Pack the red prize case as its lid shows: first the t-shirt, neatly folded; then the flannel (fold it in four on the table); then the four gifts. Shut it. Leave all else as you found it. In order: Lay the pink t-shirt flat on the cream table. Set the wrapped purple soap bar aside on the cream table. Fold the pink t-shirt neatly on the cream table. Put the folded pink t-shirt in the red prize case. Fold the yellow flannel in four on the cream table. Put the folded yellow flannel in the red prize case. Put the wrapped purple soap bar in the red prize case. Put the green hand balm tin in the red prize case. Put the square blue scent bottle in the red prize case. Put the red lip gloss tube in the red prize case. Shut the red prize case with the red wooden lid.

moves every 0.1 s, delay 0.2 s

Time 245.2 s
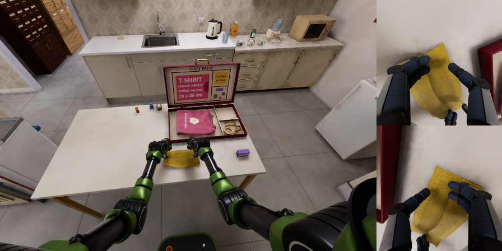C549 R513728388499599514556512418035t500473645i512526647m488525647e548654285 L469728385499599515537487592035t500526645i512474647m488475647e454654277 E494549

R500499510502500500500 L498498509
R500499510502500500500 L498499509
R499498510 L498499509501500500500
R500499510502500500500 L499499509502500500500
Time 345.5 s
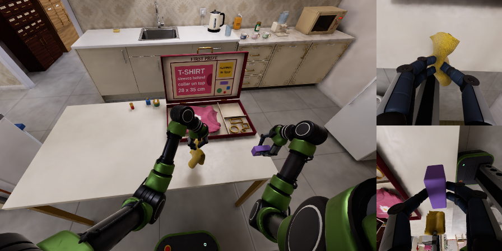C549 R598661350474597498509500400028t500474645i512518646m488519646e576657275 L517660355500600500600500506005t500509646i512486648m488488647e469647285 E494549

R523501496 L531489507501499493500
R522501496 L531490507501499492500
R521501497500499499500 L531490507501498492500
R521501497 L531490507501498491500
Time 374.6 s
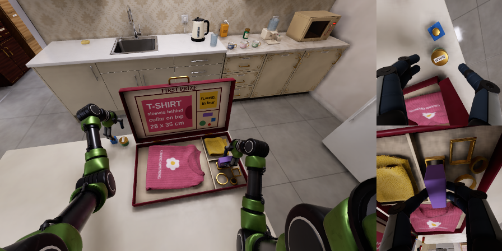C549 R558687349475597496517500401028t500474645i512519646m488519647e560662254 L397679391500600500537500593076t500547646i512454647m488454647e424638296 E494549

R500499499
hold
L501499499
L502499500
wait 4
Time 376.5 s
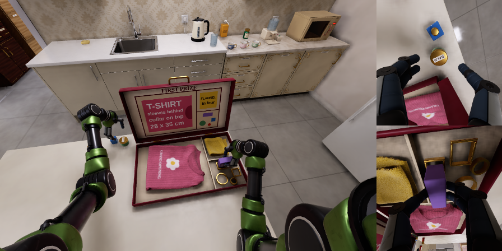C549 R559689349475597495517500401028t500474646i512519646m488519647e560662254 L398678391500600500537500593076t500547646i512454647m488454647e424638296 E494549

R500505499
R500505499
R500506499
R500507499
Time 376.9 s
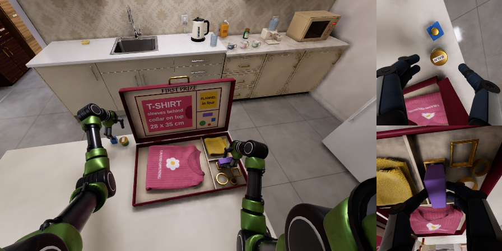C549 R559691349475597496517500401028t500474646i512519646m488519647e560662253 L398678391500600500537500593076t500547646i512454647m488454647e424638296 E494549

R500507499
R500508499
R500507499
R501505499
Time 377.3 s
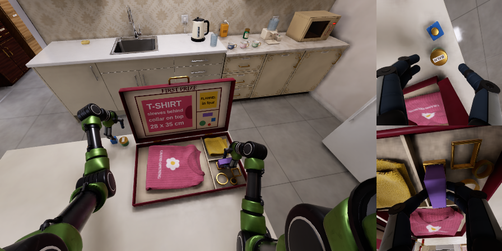C549 R559693349475597495517500401028t500474646i512519646m488519647e560662253 L398678391500600500537500593076t500547646i512454647m488454647e424638296 E494549

R501503499
hold
Ri500493498m500494498
hold
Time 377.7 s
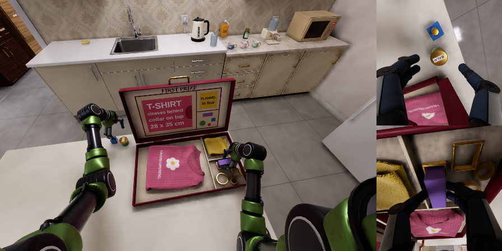C549 R559695349475597496517500401028t500474646i512519646m488519647e560662252 L398678391500600500537500593076t500547646i512454647m488454647e424638296 E494549

hold
R500499499
Rt500506498i500495498m500496498 L500500498
Rt500502500i500498500m500499500 L502504498
Rt500499500i500501500m500501500 L504509498
Rt500498500i500502500m500502500 L506513498
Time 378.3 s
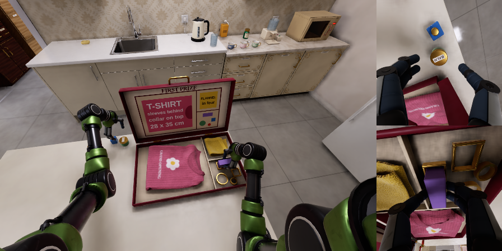C549 R559695349475597496517500401028t500474646i512519646m488519647e560662252 L398679391500600500537500593076t500547646i512454647m488454647e424638296 E494549

Rt500497500i500503500m500503500 L506515499
Rt500496500i500504500m500504500 L506515499
Rt500491500i500512500m500513500 L505515499
Rt500494500i500511500 L505515499
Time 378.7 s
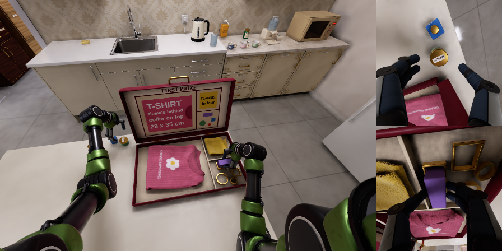C549 R559695349475597496517500401032t500471646i512521647m488521647e560662252 L399682391500600500537500593076t500547646i512454647m488454647e425639295 E494549

Rt500498500 L504515499
L503516499
Rt500501500 L503516499
Ri500501500 L502516499
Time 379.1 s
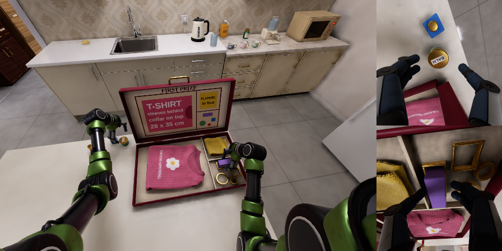C549 R559695349475597496517500401050t500465646i512531647m488532647e560662252 L400687391500600500537500593076t500547646i512454647m488454647e426640295 E494549

L502516499
L501516499
L501515499
L501515499
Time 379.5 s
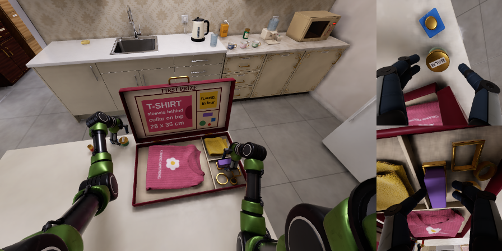C549 R559695349475597496517500401051t500466646i512533647m488534647e560662252 L401692391500600500537500593076t500547646i512454647m488454647e427640294 E494549

L501514499
L501511499
hold
hold
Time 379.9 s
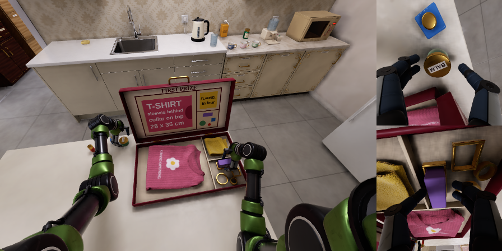C549 R559695349475597496517500401051t500466646i512533647m488534647e560662252 L401697391500600500537500593076t500547646i512454647m488454647e427640294 E494549

hold
hold
hold
hold
R501500499
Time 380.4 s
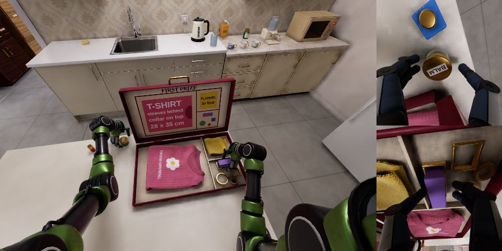C549 R559695349475597496517500401051t500466646i512533647m488534647e560662252 L401699391500600500537500593076t500547646i512454647m488454647e427640294 E494549

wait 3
R501495500 Lt500497500i500504500m500504500
R501491500 Lt500496500
R501487500 Li500504500m500504500
R501486499 Lt500496500i500504500m500505500
R501485499 Lt500496500i500505500m500505500
R501485499 Lt500496500m500505500
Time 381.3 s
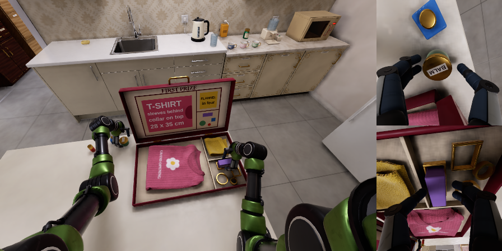C549 R559693350475597496517500401051t500466646i512533647m488534647e560662253 L401699391500600500537500593070t500544646i512457647m488457647e427640294 E494549

R502485499 Lt500495500i500505500m500505500
R502485500 Lt500495500i500505500m500505500
R503485500 Lt500495500i500505500m500505500
R504486500 Lt500495500i500505500m500505500
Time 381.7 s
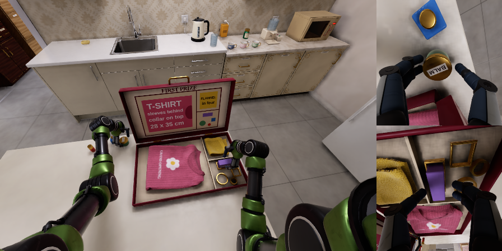C549 R559689349475597496517500401051t500466646i512533647m488534647e560662254 L401699391500600500537500593061t500540646i512462647m488463647e427640294 E494549

R508486499 Lt500494500i500505500m500505500
R512486498 Lt500494500i500506500m500506500
R519486498 Lt500494500i500506500m500506500
R525486497 Lt500497499i500502499m500502499
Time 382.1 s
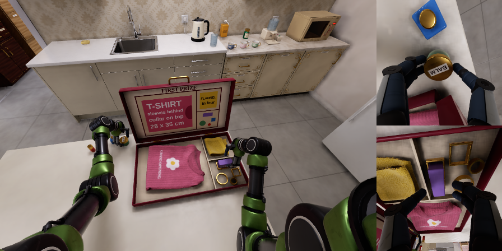C549 R561684350475597496517500401051t500466646i512533647m488534647e561662256 L401699391500600500537500593048t500533646i512468647m488468647e427640294 E494549

R531486497 Lt500494498i500504499m500504499
R535486496 Lt500490497i500506498m500506498
R538486495 Li500507498m500507498
R540486495 Li500508498m500508498
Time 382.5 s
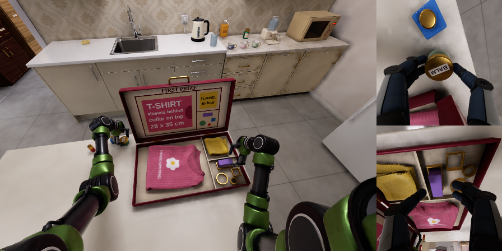C549 R568680349475597496517500401051t500466646i512533647m488534647e562661259 L401699391500600500537500593046t500532646i512469647m488469647e427640294 E494549

R542487495
R544488495
R547488495500500500500
R550488494
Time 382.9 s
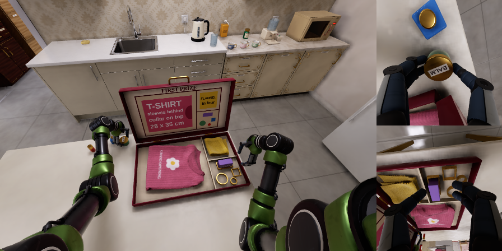C549 R578676348475597496517500401051t500466646i512533647m488534647e565661262 L401699391500600500537500593045t500531645i512469647m488469647e427640294 E494549

R554488493
R558488492
R563489492
R566489491
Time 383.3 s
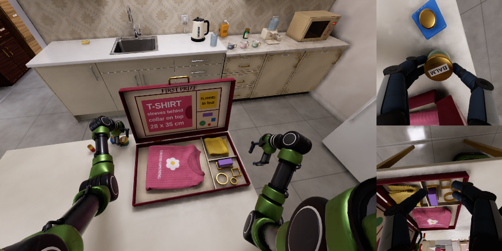C549 R593673347474597496517500401051t500466646i512533647m488534647e570660267 L401699391500600500537500593045t500531645i512469647m488469647e427640294 E494549

R570489491
R569490491
R552492492
R531495495
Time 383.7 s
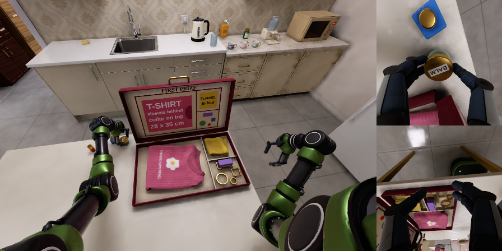C549 R612670345474597496517500401051t500466646i512533647m488534647e579657272 L401699391500600500537499593045t500531645i512469647m488469647e427640294 E494549

R513497497
hold
hold
hold
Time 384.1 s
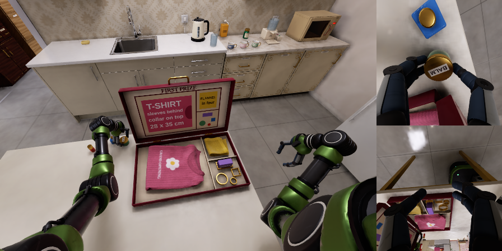C549 R625668343474597496517500401051t500466646i512533647m488534647e586654275 L401698391500600500537500593045t500531645i512469647m488469647e426640294 E494549

L500497499
L500494499
L500489499
L499485498
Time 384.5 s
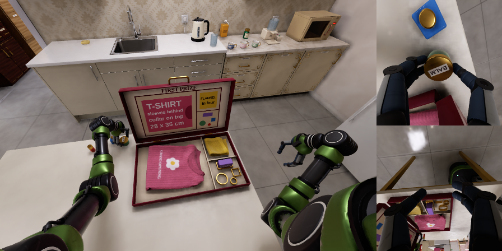C549 R625668343475597496517500401051t500466646i512533647m488534647e587654275 L401699391500600500537500593045t500531645i512469647m488469647e427640294 E494549

L499479498
L500473496
L502468493
L504465487
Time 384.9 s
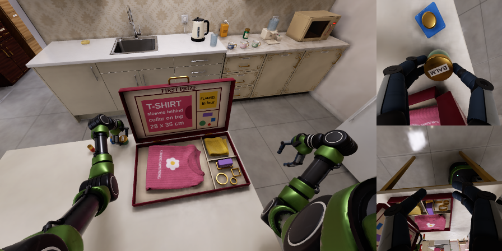C549 R625668343475597496517500401051t500466646i512533647m488534647e587654275 L401694391500600500537500593045t500531645i512469647m488469647e427640294 E494549

L508465478499501500500
L512467468499502500500
L518471457499504500500
L524474451500506500500
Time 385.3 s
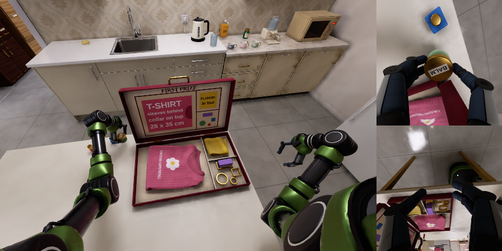C549 R625668343475597496517500401051t500466646i512533647m488534647e587654275 L402685388500600501537499593045t500531645i512469647m488469647e427642292 E494549

L532479448500508500500
L541485450500510500500
L550490455499512500500
L556493461499513500500
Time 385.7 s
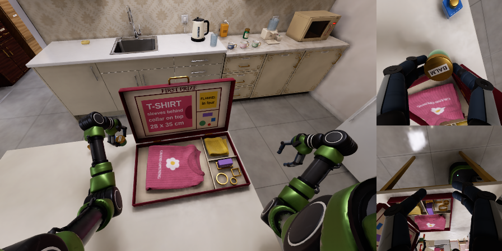C549 R625668343475597496517500401051t500466646i512533647m488534647e587654275 L408677375500600501541500591045t500531645i512469647m488469647e431649283 E494549

L561495467499514499500
L563496470499514499500
L564497473500515499500
L565497474500516499500
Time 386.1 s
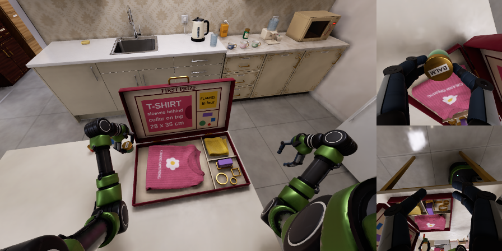C549 R625668343475597496517500401051t500466646i512533647m488534647e587654275 L424675363499600500552500585045t500531645i512469647m488469647e438655273 E494549

L565497475500516499500
L565497476500516500500
L565498477500517500500
L566499477500517500500
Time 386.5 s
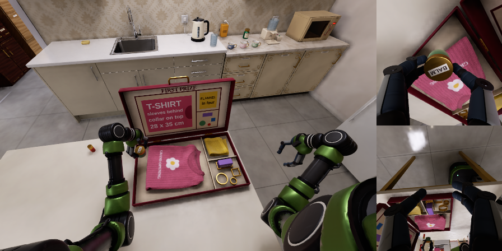C549 R625668343475597496517500401051t500466646i512533647m488534647e587654275 L443674356500600501565500576045t500531645i512469647m488469647e444658266 E494549

L566499478500517499500
L566499478499517499500
L566500480499517499500
L566500481500517499500
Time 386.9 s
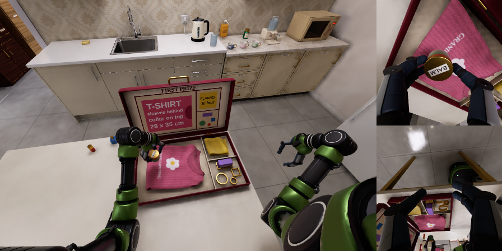C549 R625668343475597496517500401051t500466646i512533647m488534647e587654275 L463673349499600501578500563045t500531645i512469647m488469647e449659262 E494549

L565501482500516499500
L564501483500516499500
L563501484500515499500
L561502485500514499500
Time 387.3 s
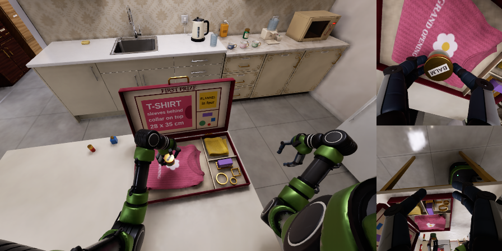C549 R625668343475597496517500401051t500466646i512533647m488534647e586654275 L483674344500600500587500549045t500531645i512469647m488469647e453659260 E494549

L559502485500513499500
L557502486500512500500
L554502487500511500500
L552502488500510499500
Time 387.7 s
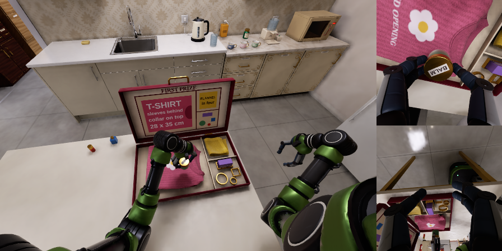C549 R625668343475597496517500401051t500466646i512533647m488534647e586654275 L504675339500600500594500533045t500531645i512469647m488469647e459658262 E494549

L550503489500509499500
L548503489500508499500
L545503490500507499500
L543503490500506499500
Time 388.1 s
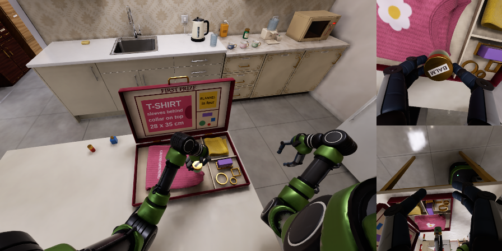C549 R625668343475597496517500401051t500466646i512533647m488534647e586654275 L518676336500600500597500524045t500531645i512469647m488469647e463657264 E494549

L540504490500505500500
L538505491500504500500
L535506491500503500500
L533507492
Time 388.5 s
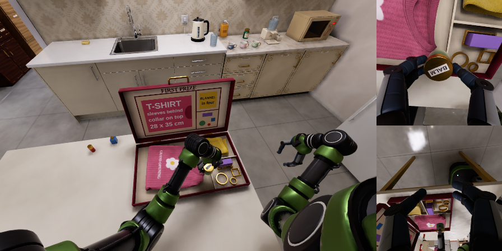C549 R625668343475597496517500401051t500466646i512533647m488534647e586654275 L534677333500600500599500517045t500531645i512469647m488469647e470655266 E494549

L530509492
L527509493
L524511494
L520512495
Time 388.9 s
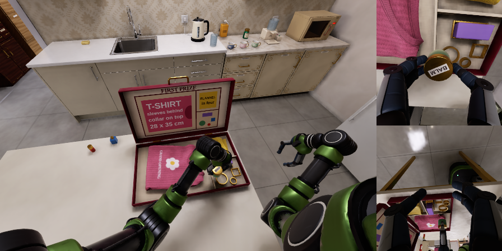C549 R625668343475597496517500401051t500466646i512533647m488534647e586654275 L544680331500600500599501515045t500531645i512469647m488469647e474654267 E494549

L515514496
L510515497
L506515498
L503514499
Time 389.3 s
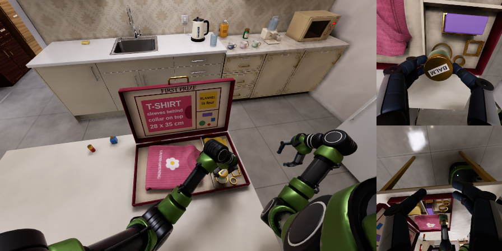C549 R625668343475597496517500401051t500466646i512533647m488534647e586654275 L550684330500600500599501515045t500531645i512469647m488469647e476653267 E494549

L501511499
L500509499501500499500
L500505499
hold
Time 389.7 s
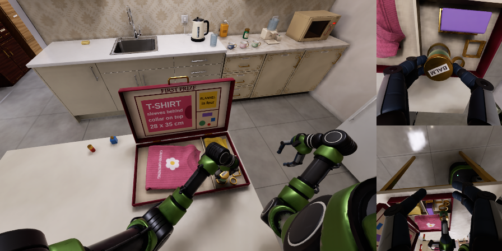C549 R625668343475597496517500401051t500466646i512533647m488534647e586654275 L551688329500600500599500515045t500531645i512469647m488469647e476653267 E494549

hold
hold
hold
hold
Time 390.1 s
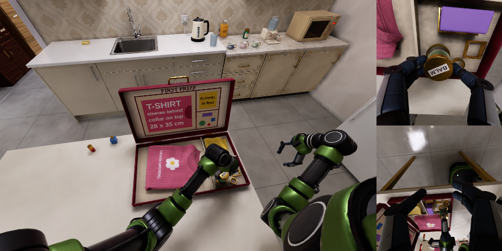C549 R625668343475597496517500401051t500466646i512533647m488534647e586654275 L551689329500600500599500515045t500531645i512469647m488469647e475654266 E494549

hold
L498499499
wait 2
L498500500
L498501500
L498502500
L498503500
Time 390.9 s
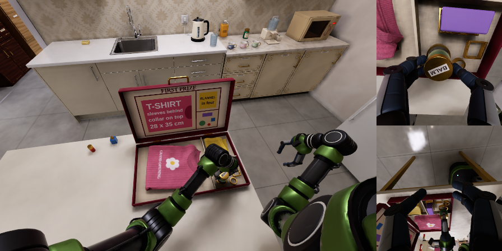C549 R625668343475597496517500401051t500466646i512533647m488534647e586654275 L551689330500600500599500515045t500531645i512469647m488469647e475654266 E494549

L498504500
L498504500
L498504500
L499504499
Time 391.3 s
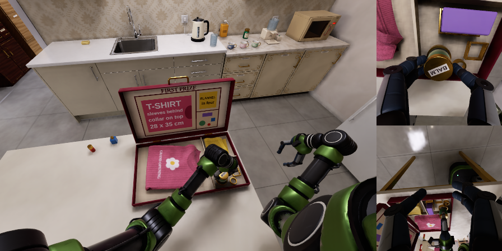C549 R625668343475597496517500401051t500466646i512533647m488534647e586654275 L551691330500600500599500515045t500531645i512469647m488469647e475654266 E494549

L499505499
L499505499
L499505499
L499505499
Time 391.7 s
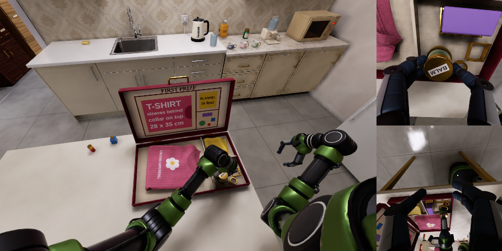C549 R625668343475597496517500401051t500466646i512533647m488534647e586654275 L551692330500600500599500515045t500531645i512469647m488469647e475654266 E494549

hold
hold
hold
hold
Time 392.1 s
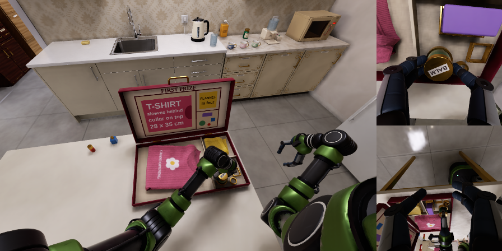C549 R625668343475597496517500401051t500466646i512533647m488534647e586654276 L551694330500600500599499515045t500531645i512469646m488470646e474654265 E494549

hold
L499500499
L499501499
L499503499
L499503499
L499504499
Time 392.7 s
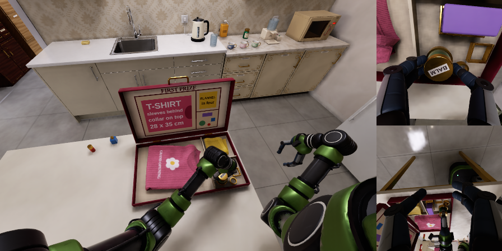C549 R625668343475597496517500401051t500466646i512533647m488534647e586654275 L551694330500600500599500515045t500531645i512469646m488470646e474654265 E494549

L499503499
L499503499
L499503500
hold
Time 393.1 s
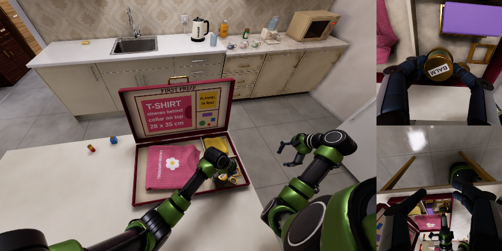C549 R625668343475597496517500401051t500466646i512533647m488534647e586654275 L551695330500600500599500515045t500531645i512469646m488470646e474654265 E494549

hold
hold
hold
L499500499t500496499i500504499m500504499
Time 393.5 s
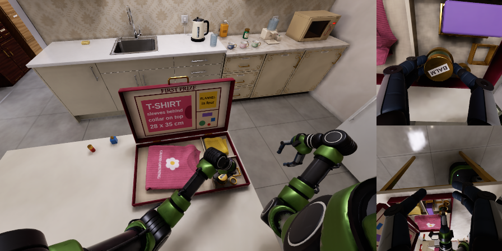C549 R625668343475597496517500401051t500466646i512533647m488534647e586654276 L551696330500600500599500515045t500531645i512469646m488470646e474654265 E494549

Lt500499500i500501500m500500501
Lt500501500i500498500m500498500
Lt500502500i500497500m500497500
Lt500504500i500496500m500496500
Lt500506500i500495500m500495500
hold
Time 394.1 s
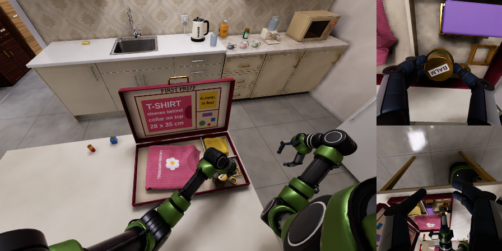C549 R625668343475597496517500401051t500466646i512533647m488534647e586654276 L551697330500600500599500515049t500533645i512468647m488468647e474654265 E494549

Lt500503500m500497500
hold
hold
hold
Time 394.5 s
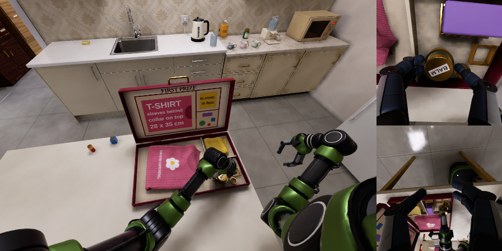C549 R625668343475597496517500401051t500466646i512533647m488534647e586654276 L551697330500600500599500515059t500539645i512463647m488463647e474654265 E494549

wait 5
L499497499
L499494499
L499490499
L499485499
L499479499
L497474499
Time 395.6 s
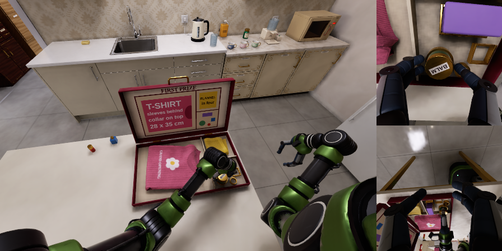C549 R625668343475597496517500401051t500466646i512533647m488534647e586654275 L550695330500600500599500515059t500539645i512463647m488463647e474654265 E494549

L491470500
L483469501
L471471502
L460475503500498500500
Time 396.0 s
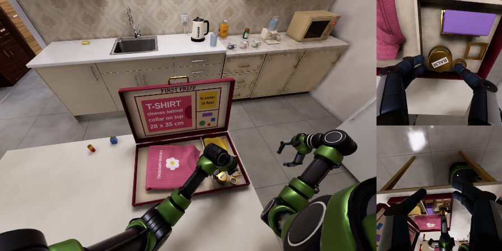C549 R625668343475597496517500401051t500466646i512533647m488534647e586654275 L549688330501600501599499515059t500539645i512463647m488463647e474654266 E494549

L450479505500495500500
L442482507500492500500
L437486508500489500500
L434488510500487500500
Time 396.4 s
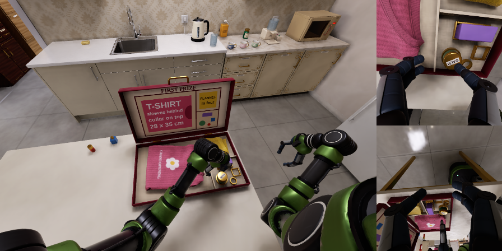C549 R625668343475597496517500401051t500466646i512533647m488534647e586654275 L538680332501600501598499518059t500539645i512463647m488463647e471655265 E494549

L432491511500485500500
L431493513501484500500
L431495514501482500500
L431496514501481500500
